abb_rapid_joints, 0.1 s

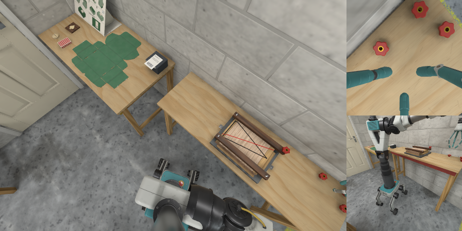R joints 49 107 -51 70 -77 88 -26, 323 -744 954, 0 0 -100, -99 11 0, 44, tips 0 -28 199, 24 14 199, -24 14 199. Torso joints 288. Base. Head 20 69. Camera 103 6 1787, 34 13 -93, 34 -94 -1
MoveAbsJ [48.8,106.6,-51.0,70.2,-76.8,88.3,-26.0], vmax, fine, tool0;
g_MoveTo 43.5;
Set_thumb [0.0,-28.3,199.1];
Set_index [24.4,14.2,199.3];
Set_middle [-24.2,14.2,199.4];
Set_torso [287.9];
Set_base [0.0,0.0,0.0];
Set_head [19.6,68.6];

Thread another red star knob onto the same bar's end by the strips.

MoveAbsJ [50.2,104.9,-52.6,58.4,-77.9,89.6,-59.0], vmax, fine, tool0;
Set_thumb [0.0,-28.3,199.0];
Set_index [24.5,14.4,199.3];
Set_middle [-24.4,14.2,199.3];
Set_base [-0.1,-0.1,0.0];
